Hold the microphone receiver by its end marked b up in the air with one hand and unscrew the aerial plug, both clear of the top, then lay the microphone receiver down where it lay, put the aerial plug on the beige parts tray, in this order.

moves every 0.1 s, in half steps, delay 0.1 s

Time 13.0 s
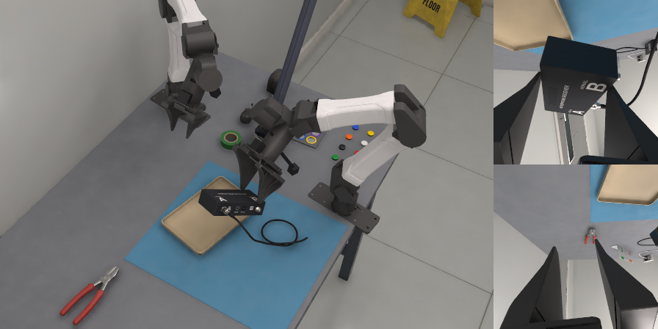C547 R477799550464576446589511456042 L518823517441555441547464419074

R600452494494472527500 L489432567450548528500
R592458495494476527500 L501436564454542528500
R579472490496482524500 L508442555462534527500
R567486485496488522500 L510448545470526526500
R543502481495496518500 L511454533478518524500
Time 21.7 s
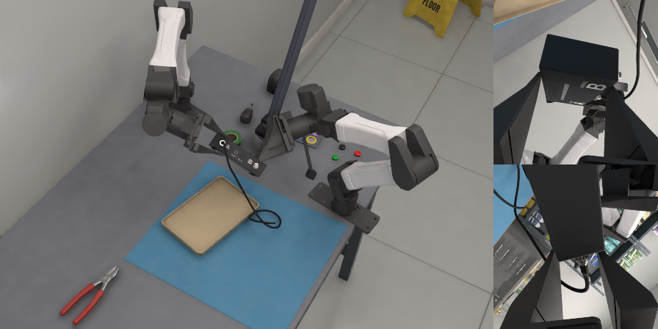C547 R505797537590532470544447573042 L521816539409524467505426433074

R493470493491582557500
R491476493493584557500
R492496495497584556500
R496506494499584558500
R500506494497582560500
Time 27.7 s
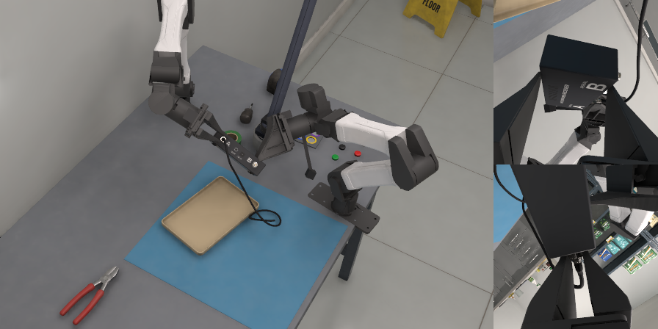C547 R506794540586534463550448569014 L521816539408524468504426433074

R498508496499486492500
R493502493497516512500
R492490495494540531500
R486482503494564547500
R488474503495578557500
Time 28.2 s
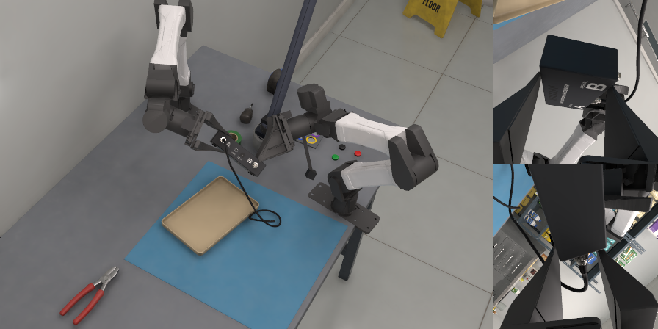C547 R506796539590530470542447573042 L521816539408524468504426433074

R488472497495586559500
R485476493495588557500
R487492491499588558500
R495498490501586560500
R502502494499584562500
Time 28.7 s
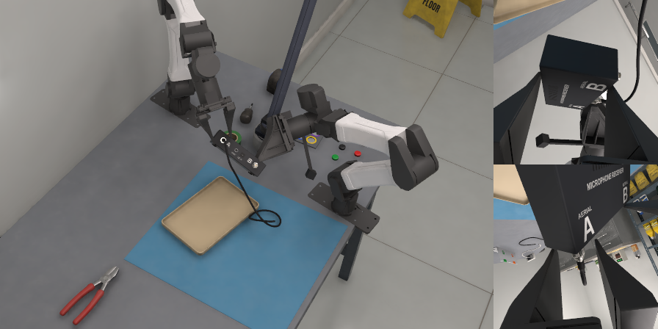C547 R503792538526562426596487523042 L521816539408524468504426433074

R502506498497578562500
R502506502494562555500
R506502500495544541500
R506500498496524524500
hold
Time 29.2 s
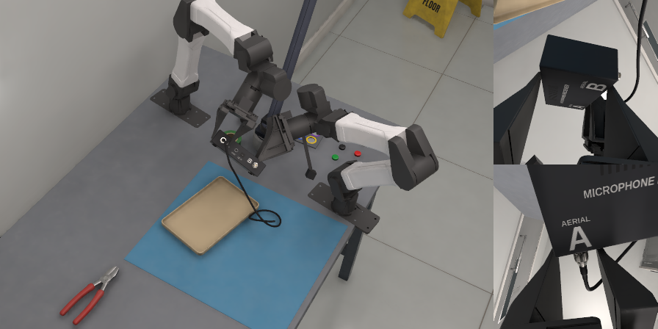C547 R502794539452556432588533465042 L521816539408524468504426433074

R504498496496502502500
hold
R507500491496500498467
R511500493496500498500
R512498499500498498500
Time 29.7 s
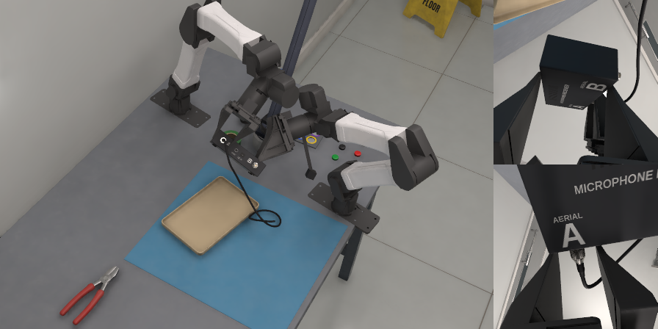C547 R502794539447554434585537462040 L521816539408524468504426433074

R508488505501482484500
R507478509499462466500
R509472517500440446500
R514466519499424436500
R514468519497416434490
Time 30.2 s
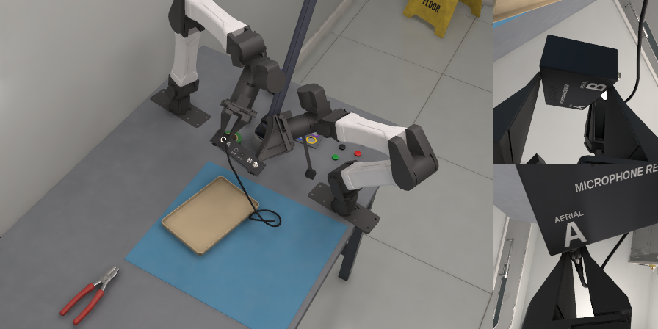C547 R502793539472562426596521481014 L521816539408524468505426432074

R513474517495412434500
R515490513499412434500
R515502515501412436500
R518510519503412436500
R518512523503414436500
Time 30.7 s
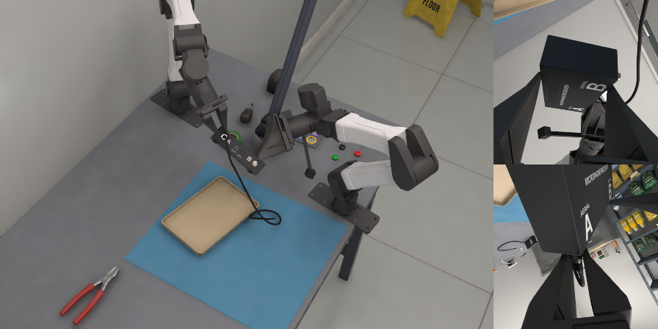C547 R504792540556554437582469547013 L521815540408523469504426433074

R516510523501424444500
R512504519501440458528
R505504508500462474500
R500506496497484490500
R493500491495516512500
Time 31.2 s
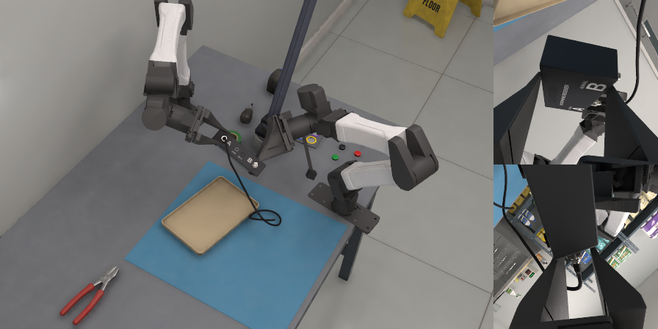C547 R506795543595523479531444577040 L521816539408524468503425434074

R494488495494540531500
R490478501494566545500
R492468499494580553500
R489466493494588555500
R487472491496590554500
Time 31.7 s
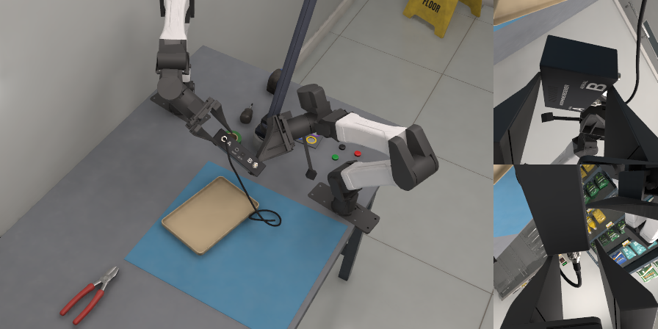C547 R505792540571545446570462560041 L521816539408524468504425433074

R491488489499590558500
R499500490501588560500
R503508490501586562500
R505510494499580560500
R506506498496562552500
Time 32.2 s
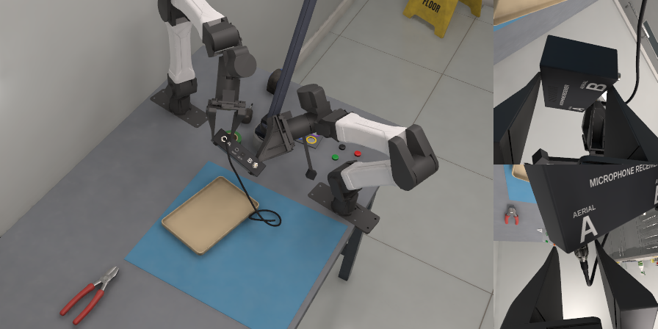C547 R503792538487563424599509491041 L521816539408524468504426433074

R506504500495544541500
R504500498496524524500
hold
R506500496496502502500
hold
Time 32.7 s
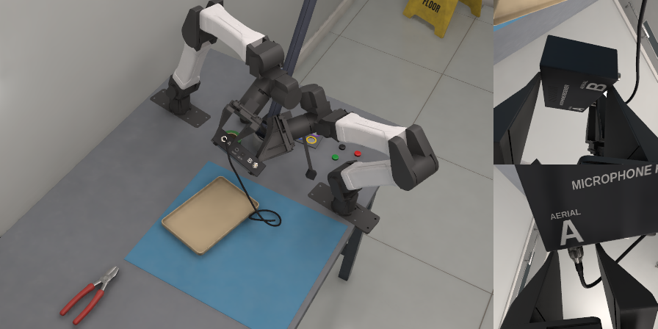C547 R503794539445553435584537460041 L521816539408524468504426433074

hold
R508498495498500500467
R506496502500496500500
R504488506501482486500
R505480510499464466500
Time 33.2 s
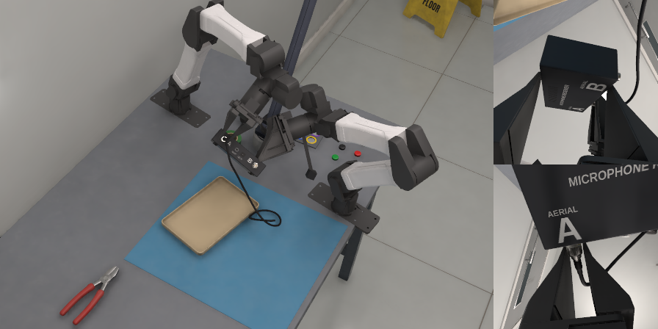C547 R503793539445553435584538460014 L521816539408524468504426433074

R509472513499440444500
R511468513499424434500
R515468513496416430500
R517474513494414430500
R517488513497416432500
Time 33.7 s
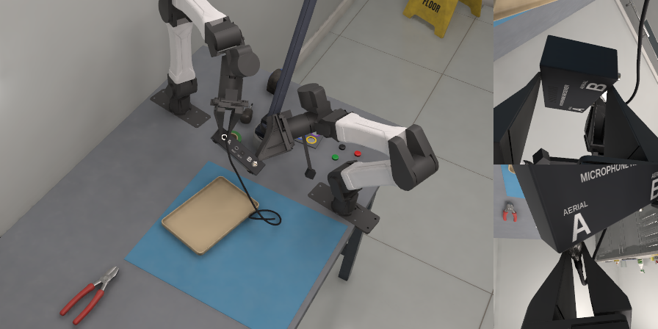C547 R503791539504564424600501505014 L521816540408523469504426432074

R517500513501414432500
R518506519503414432500
R518508523503414434500
R518506521503428444500
R513504517502442456528
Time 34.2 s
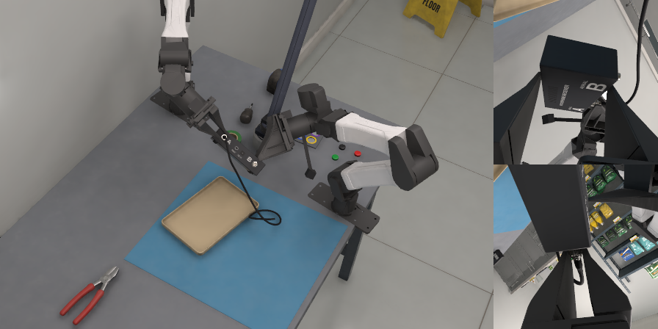C547 R505793540579540453561454564014 L521816540408524469504426433074

R507502509500464474500
R500502502499484490500
R494496498497514512500
R496488500496538530500
R492476503496566546500
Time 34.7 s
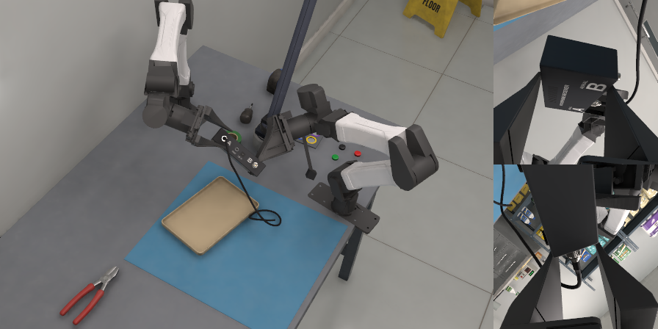C547 R506794541593526473537446576042 L521816539408524468503426433074

R492466501494580555500
R490470497495588557500
R488486495499590556500
R491500493501590558500
R497508492501586560500
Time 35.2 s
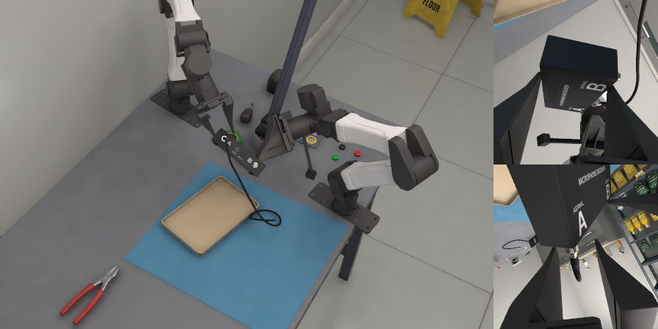C547 R504790540538558428592479532042 L521816539408524468504426433074

R504512494501584564500
R506512498499580564500
R506508500496562554500
R506506500495542543500
R506502498496524524500
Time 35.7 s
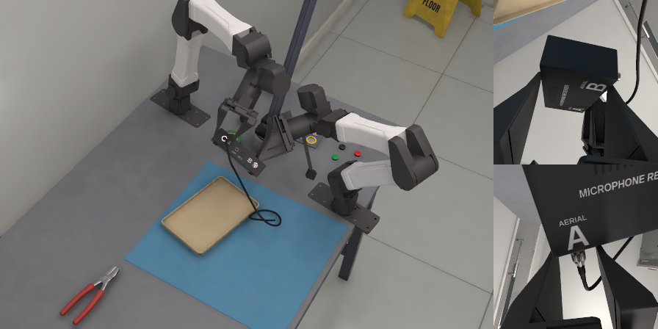C547 R503794540455558432589530466042 L521816539408524468504426433074

R505500494
R504500494496502502500
hold
R505498492496500498467
R504492498496500498500
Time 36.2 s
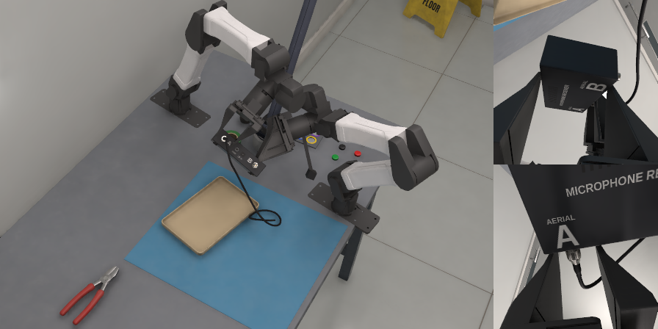C547 R503794540442551437581539457042 L521816539408524468504426433074

R504486504496496494500
R505486508498482480500
R503480512501464464500
R505474516502442446500
R509468515501426436500
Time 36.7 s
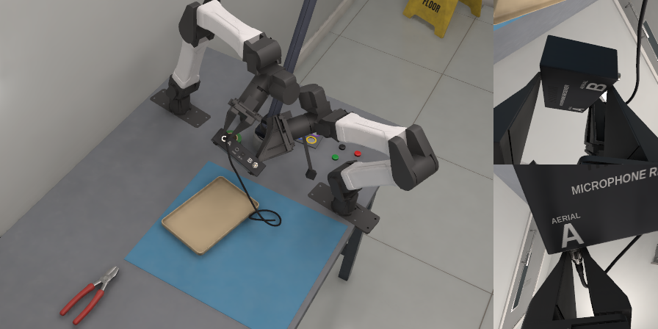C547 R503793540453556432588532465014 L521816539408524468504426433074

R511470515497416434500
R509474511495414434500
R509478513495414434500
R511484517497414436500
R513498517501414436500
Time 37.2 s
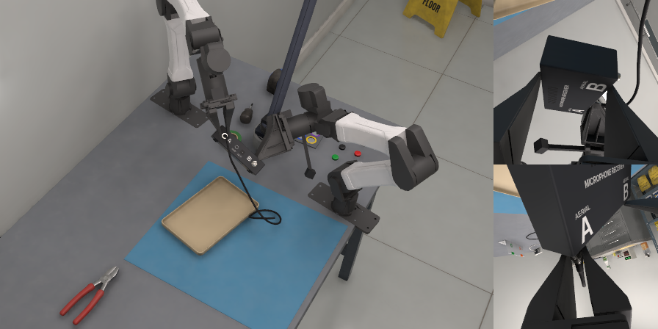C547 R504791541535560428594481530014 L521815540408523469504427432074

R515508517503416436500
R513508515504426446500
R509504513501442458528
R502502506500464474500
R496504498499488492500
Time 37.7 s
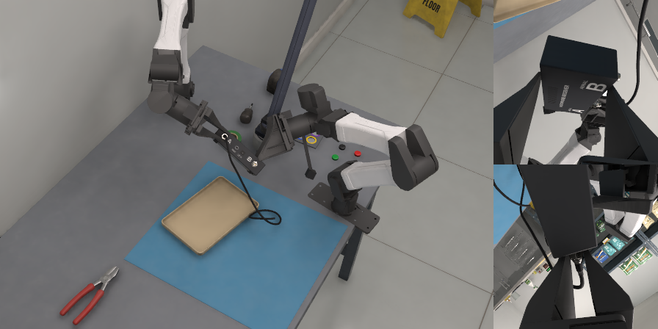C547 R506794543590531469543446573027 L521816540408524469504426433074

R494498495497516512500
R494488495494540531500
R492476499494564545500
R494466495492578553500
R493472491494586555500
